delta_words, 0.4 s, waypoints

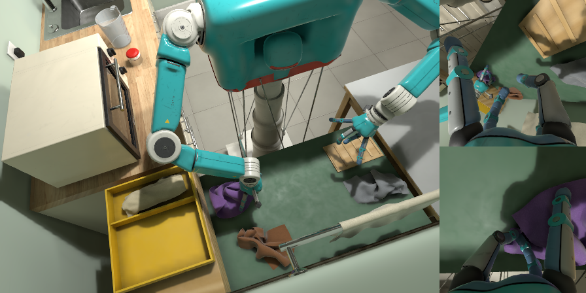R -12 1013 328, 0 100 0, -86 0 52, 0, tips 0 5 120, 85 0 118, 0 14 120, -75 0 122. L 321 867 446, -55 82 -16, 77 57 29, 22, tips 0 18 123, 92 0 112, 0 -17 123, -90 0 114. Base. Camera 1773, -12 88 46, 99 14 0

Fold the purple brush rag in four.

R right 1 up 7 away 1t500508494i500500500m500488494r500500500 L right 0t500501500i504500496m500500500r497500497 B500500500
